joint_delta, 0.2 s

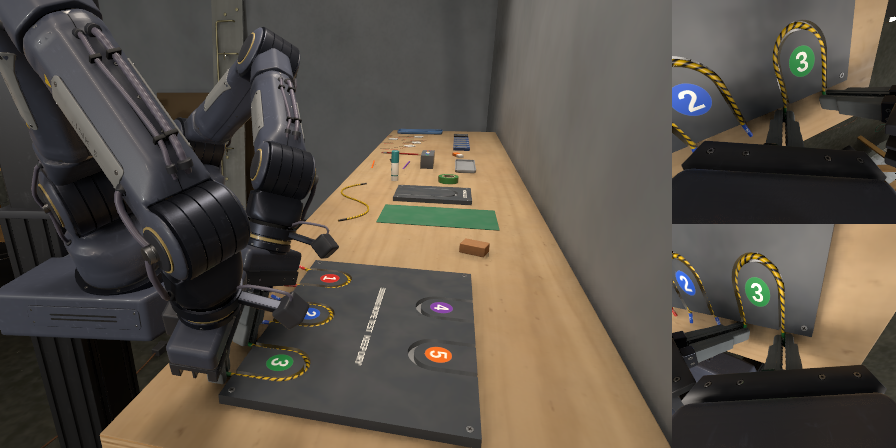R joints 43 20 2 107 -5 60 -36, 304 -391 879, -14 37 -92, -5 -93 -37, 4. L joints -45 72 19 68 -12 51 34, 315 -315 877, -22 -31 -93, -44 -82 37, 4. Torso joints 495. Base. Camera 489 -828 1215, -9 94 -33, 100 9 -1

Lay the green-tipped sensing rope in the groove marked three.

R490511496486490519519496 L500500500500500500500496 B500500500
